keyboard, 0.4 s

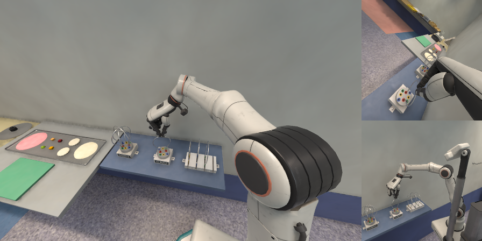R -109 473 469, 0 100 0, -100 0 -4, 0, tips 21 54 178, 24 71 178, 9 62 104, -14 58 92, -30 56 84. Base. Camera 692, 0 63 78, 100 0 0

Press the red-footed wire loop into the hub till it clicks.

> f4 s1 thumb 4 29 -13 index 6 -31 -15 middle -1 0 -6 ring -1 1 -4 little 0 0 -5
